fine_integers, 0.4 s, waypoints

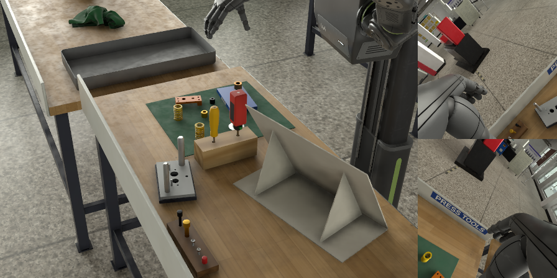R 454 -344 437, 0 0 -100, 100 0 0, 81, tips 13 -10 103, 18 89 104, 3 90 105, -11 90 102, -24 88 86. L 507 169 526, 0 0 -100, -100 0 0, 81, tips 13 10 103, 18 -89 104, 3 -90 105, -11 -90 102, -24 -88 86. Base. Camera 915 1409 1093, -23 -79 -56, -96 28 -1
45360,-34420,43676,-22197,-22200,18,8060,1252,-1035,10329,1776,8898,10427,330,8962,10528,-1056,8990,10218,-2368,8784,8576,50714,16908,52596,22211,-22182,-29,8060,1263,1035,10330,1774,-8904,10425,333,-8953,10525,-1055,-9012,10210,-2367,-8787,8574,0,0,0

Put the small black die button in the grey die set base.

45425,-34373,43684,-22195,-22197,15,8060,1252,-1034,10329,1776,8898,10428,330,8961,10528,-1056,8989,10218,-2368,8783,8577,50739,16913,52596,22208,-22185,-44,8060,1263,1034,10330,1774,-8904,10425,333,-8953,10525,-1055,-9012,10210,-2367,-8787,8574,6523,1586,210
